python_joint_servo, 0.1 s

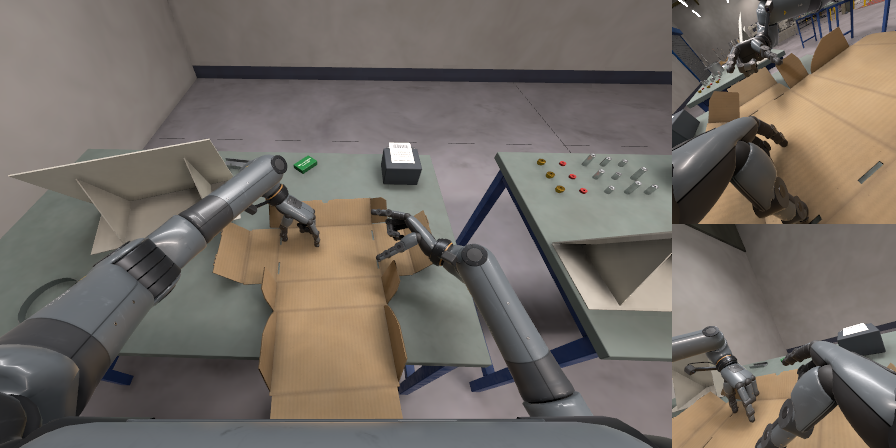R joints -8 25 -9 110 87 -38 -1, 518 -109 112, 9 91 -40, 97 2 25, 70, tips 17 -13 122, 29 105 124, 6 44 75, -13 40 66. L joints 47 26 -43 58 88 -80 -67, 571 100 17, -20 3 -98, 9 100 1, 54, tips 17 1 123, 28 -94 125, 6 -44 75, -13 -40 67. Torso joints 691. Base. Head 0 52. Camera 122 0 659, 62 0 -79, 0 -100 0
right.servo_j([-0.136, 0.433, -0.160, 1.917, 1.523, -0.667, -0.025])
right.gripper.move(0.070)
right.move_thumb(0.017, -0.013, 0.122)
right.move_index(0.029, 0.105, 0.124)
right.move_middle(0.006, 0.044, 0.075)
right.move_ring(-0.013, 0.040, 0.066)
left.servo_j([0.823, 0.452, -0.749, 1.020, 1.537, -1.398, -1.172])
left.gripper.move(0.054)
left.move_thumb(0.017, 0.001, 0.123)
left.move_index(0.028, -0.094, 0.125)
left.move_middle(0.006, -0.044, 0.075)
left.move_ring(-0.013, -0.040, 0.067)
torso.move(0.691)
base.move(0.000, 0.000, 0.000)
head.move(-0.001, 0.908)

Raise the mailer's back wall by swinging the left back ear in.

right.servo_j([-0.130, 0.433, -0.161, 1.911, 1.522, -0.668, -0.022])
left.servo_j([0.824, 0.434, -0.762, 0.985, 1.531, -1.393, -1.191])
left.gripper.move(0.052)
left.move_thumb(0.015, -0.002, 0.124)
left.move_index(0.028, -0.095, 0.125)
left.move_middle(0.006, -0.044, 0.074)
left.move_ring(-0.013, -0.040, 0.066)
